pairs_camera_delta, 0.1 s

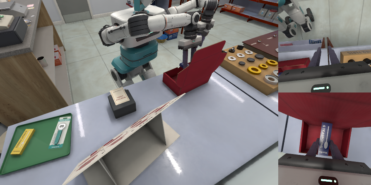R 302 -158 805, 15 83 53, -88 36 -31, 44. L 436 -350 978, 3 69 73, 87 -37 31, 32. Base. Camera 603, -3 -69 -73

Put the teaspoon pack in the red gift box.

R: position x=+30 y=-11 z=+11 rotation rx=+0.0 ry=+0.4 rz=-0.6 grip=-4 | L: position x=+0 y=+0 z=+0 rotation rx=-0.1 ry=-0.1 rz=+0.1 | base forward=+0 left=+0 turn_left=+0.0
